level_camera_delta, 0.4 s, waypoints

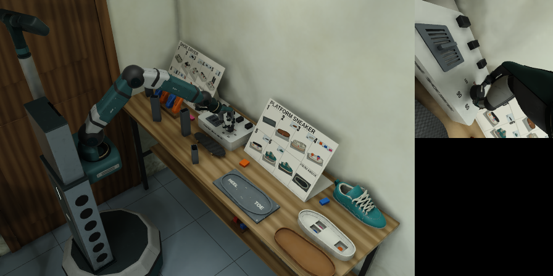R 86 1269 1552, 27 92 -27, 70 0 71, 18, tips 15 23 124, 16 69 125, 7 45 62. Base. Camera 1370, -1 66 76, 100 2 0

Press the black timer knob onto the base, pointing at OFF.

R500508500500499500485t501514497i502486496m500500500 B500500500
